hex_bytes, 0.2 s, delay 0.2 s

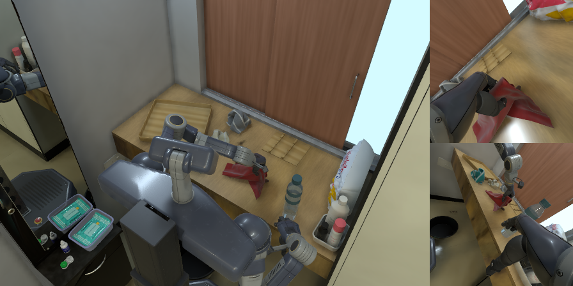R 233 1303 758, -3 98 21, -11 -21 97, 96, tips 15 -12 123, 21 105 125, 4 106 125, -13 107 122, -28 104 102. L 180 1373 1138, 0 100 0, -64 0 -77, 0, tips 16 -43 121, 20 -57 124, 4 -60 124, -13 -64 121, -28 -59 109. Base. Camera 2235, -1 72 70, 100 1 0

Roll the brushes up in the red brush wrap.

800800800800800800000800800800800800800800800800800800800800800800802800806800800800FFF800800800800800800800800800800800800800800800800800800
